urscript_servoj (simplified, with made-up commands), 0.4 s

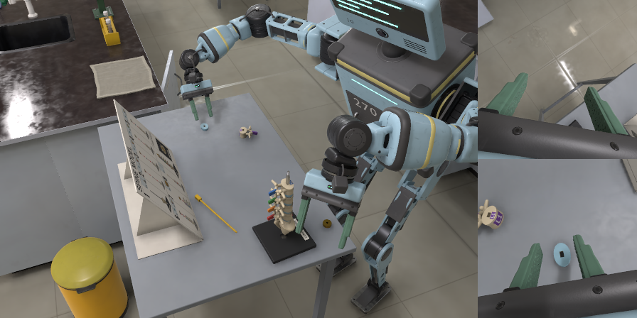R joints 110 85 -100 82 -44 70 -91, 450 -497 57, 19 64 -74, 96 -29 0, 43. L joints 147 31 -109 70 -90 83 62, 674 294 328, 45 22 -87, 45 -90 1, 78. Torso joints 419. Base. Camera 1137 655 1057, -44 -60 -67, -80 61 -2
right: servoj([1.9200, 1.4903, -1.7466, 1.4288, -0.7735, 1.2208, -1.5908])
right: rq_move(155)
left: servoj([2.5723, 0.5488, -1.9079, 1.2166, -1.5785, 1.4533, 1.0764])
left: rq_move(73)
set_torso([0.419])
set_base([0.000, 0.000, 0.0000])

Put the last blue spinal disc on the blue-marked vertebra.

right: servoj([1.8522, 1.4570, -1.7671, 1.3915, -0.7346, 1.1700, -1.6670])
